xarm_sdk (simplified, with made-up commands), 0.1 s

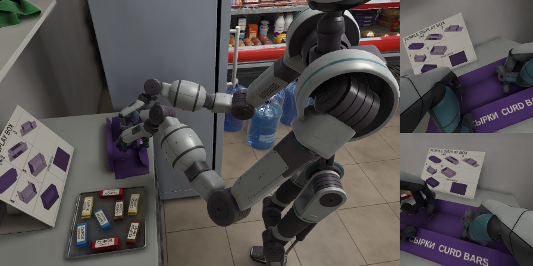R 776 -151 16, -6 45 -89, 92 36 13, 0, tips 51 100 103, 30 68 154, 8 43 95. L 722 -34 35, 18 -13 -98, -89 -45 -10, 32, tips 24 -22 136, 24 -94 138, 8 -54 93. Base. Camera 276 881 948, 12 -75 -65, -99 -15 -1
right.set_servo_cartesian([776.3, -151.2, 16.1, 171.9, -26.1, 115.0])
right.set_gripper_position(0)
right.move_thumb(50.8, 99.6, 102.9)
right.move_index(30.0, 68.2, 153.6)
right.move_middle(7.8, 43.1, 95.2)
left.set_servo_cartesian([722.1, -33.8, 34.7, -174.3, -11.4, -63.9])
left.set_gripper_position(226)
left.move_thumb(24.2, -22.2, 135.6)
left.move_index(23.7, -94.3, 138.1)
left.move_middle(8.3, -54.2, 92.9)
base.move(0.0, 0.0, 0.0)

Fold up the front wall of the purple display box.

right.set_servo_cartesian([775.5, -149.6, -1.9, 173.5, -25.7, 114.4])
right.move_thumb(48.0, 99.6, 102.3)
right.move_index(27.0, 77.2, 156.6)
right.move_middle(7.8, 43.2, 95.2)
left.set_servo_cartesian([730.6, -30.2, 22.7, -174.4, -9.9, -63.9])
left.set_gripper_position(217)
left.move_thumb(23.1, -23.6, 136.0)
left.move_index(23.2, -94.9, 138.9)
left.move_middle(8.3, -54.2, 92.3)
